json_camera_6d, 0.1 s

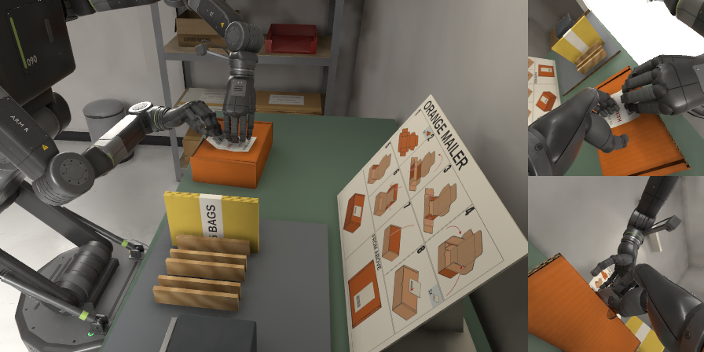R -121 -112 976, 75 64 -17, 50 -72 -48, 0, tips 16 40 124, 20 51 125, 4 51 125, -12 48 121, -27 49 109. L -77 -120 986, -2 65 76, 10 -75 65, 49, tips 15 -14 124, 21 -77 125, 4 -80 125, -13 -80 121, -27 -82 109. Base. Camera 1370, 1 -83 -56
{"right": {"position": [-0.121, -0.112, 0.976], "rotation": [0.431, -0.276, 0.859, 0.504, -0.716, -0.483], "gripper": 0.000, "thumb": [0.016, 0.040, 0.124], "index": [0.020, 0.051, 0.125], "middle": [0.004, 0.051, 0.125], "ring": [-0.012, 0.048, 0.121], "little": [-0.027, 0.049, 0.109]}, "left": {"position": [-0.077, -0.120, 0.986], "rotation": [-0.994, -0.092, 0.053, 0.104, -0.752, 0.651], "gripper": 0.049, "thumb": [0.015, -0.014, 0.124], "index": [0.021, -0.077, 0.125], "middle": [0.004, -0.080, 0.125], "ring": [-0.013, -0.080, 0.121], "little": [-0.027, -0.082, 0.109]}, "base": [0.000, 0.000, 0.000]}

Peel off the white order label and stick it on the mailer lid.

{"right": {"position": [-0.122, -0.113, 0.976], "rotation": [0.432, -0.277, 0.858, 0.503, -0.716, -0.484], "gripper": 0.000, "thumb": [0.016, 0.049, 0.121], "index": [0.020, 0.045, 0.123], "middle": [0.004, 0.049, 0.124], "ring": [-0.012, 0.046, 0.119], "little": [-0.027, 0.049, 0.109]}, "left": {"position": [-0.077, -0.111, 0.994], "rotation": [-0.994, -0.091, 0.054, 0.104, -0.754, 0.648], "gripper": 0.050, "thumb": [0.015, -0.014, 0.124], "index": [0.021, -0.079, 0.125], "middle": [0.004, -0.080, 0.125], "ring": [-0.013, -0.080, 0.121], "little": [-0.027, -0.082, 0.109]}, "base": [0.000, 0.000, 0.000]}
